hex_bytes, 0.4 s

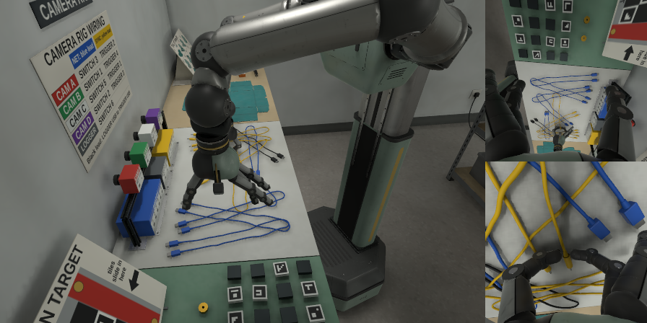R -113 782 1060, -7 99 8, -100 -7 -7, 12, tips 0 -15 129, 23 103 129, 0 14 131, -23 103 129. L -72 456 442, -1 100 0, -100 -1 -6, 126, tips 0 76 145, 23 -102 129, 0 -74 147, -23 -102 129. Base. Camera 791, -3 62 78, 100 5 0

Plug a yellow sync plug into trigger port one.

8067F9856800800800E77800800800800800800800800800800800800800800800800800800000800800800800800800800800800800800800800800800
